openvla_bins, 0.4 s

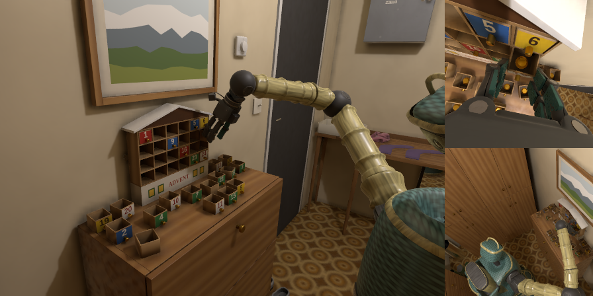R -34 -54 1023, -44 69 58, 61 -24 75, 49. Camera 468, 3 -95 -32

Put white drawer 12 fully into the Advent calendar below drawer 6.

124 124 133 126 125 123 85
